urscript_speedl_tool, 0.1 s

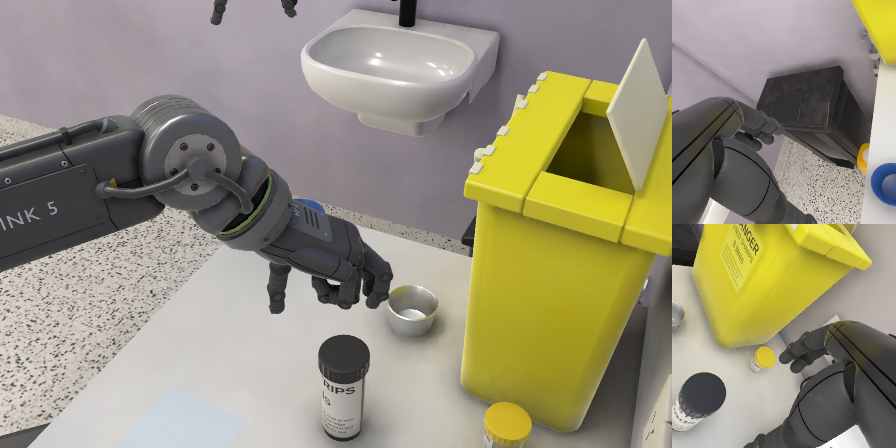R -8 409 435, 2 100 7, 99 -2 14, 71, tips 13 -2 105, 20 81 105, 5 82 105, -9 34 55, -18 33 50. L -105 306 864, 0 100 0, -94 0 -34, 81, tips 13 10 103, 18 -89 104, 3 -90 105, -11 -90 102, -24 -88 86. Camera 1554, 0 60 80, 100 -1 0

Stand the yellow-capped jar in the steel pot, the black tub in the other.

speedl(in_tool([-0.018, 0.191, 0.151, -0.07, 0.09, 0.36]), a=5) # right
rq_move(31) # right
set_thumb([0.000, 0.000, 0.000]) # right
set_index([0.000, 0.000, 0.000]) # right
set_middle([0.000, 0.000, 0.000]) # right
set_ring([0.000, 0.000, 0.000]) # right
set_little([0.000, 0.000, 0.000]) # right
speedl(in_tool([0.000, 0.000, 0.000, 0.00, 0.00, 0.00]), a=5) # left
rq_move(0) # left
set_thumb([0.000, 0.000, 0.000]) # left
set_index([0.000, 0.000, 0.000]) # left
set_middle([0.000, 0.000, 0.000]) # left
set_ring([0.000, 0.000, 0.000]) # left
set_little([0.000, 0.000, 0.000]) # left
